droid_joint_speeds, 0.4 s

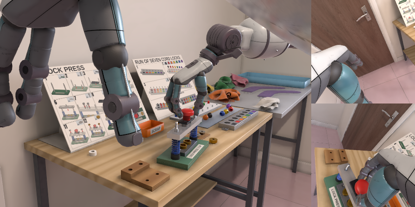R joints 148 61 -106 117 89 -52 19, 712 -183 150, 0 1 -100, 77 64 1, 35, tips 19 28 153, 35 82 155, 9 83 155. L joints 132 85 -63 123 86 -88 37, 598 429 306, 0 0 -100, -100 0 0, 119, tips 22 14 152, 30 -130 154, 6 -130 154. Torso joints 268. Base. Camera 396 625 387, 45 -86 -24, -88 -47 2

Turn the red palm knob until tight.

[-0.10, -0.03, 0.18, 0.14, -0.49, -0.34, 0.92, 0.83, 0.003, 0.000, 0.000, 0.000, 0.000, 0.000, 0.000, 0.000, 0.000, 0.01, -0.01, 0.01, -0.01, 0.01, -0.02, 0.00, 0.00, 0.000, 0.000, 0.000, 0.000, 0.000, 0.000, 0.000, 0.000, 0.000, -0.008, 0.000, 0.000, 0.000]
